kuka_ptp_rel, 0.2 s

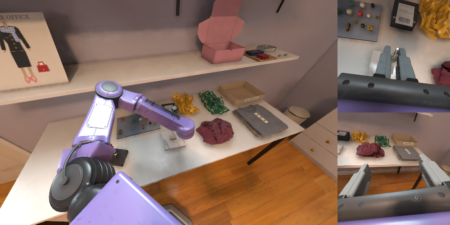R joints 3 10 -103 127 46 140 -119, 317 -460 1159, 84 53 -12, 53 -76 38, 94. L joints 104 46 59 121 6 120 87, 510 272 1014, 50 58 -64, 75 -66 0, 15. Torso joints 825. Head 34 45. Camera 118 46 1543, 59 40 -71, 56 -83 0

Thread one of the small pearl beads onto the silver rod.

R: PTP_REL {A1 0.00, A2 -0.02, A3 0.01, A4 0.06, A5 0.00, A6 0.01, A7 0.02}
L: PTP_REL {A1 -4.98, A2 -1.74, A3 -1.19, A4 -2.74, A5 -2.45, A6 -2.51, A7 4.09}
L: GRIP(0.0)
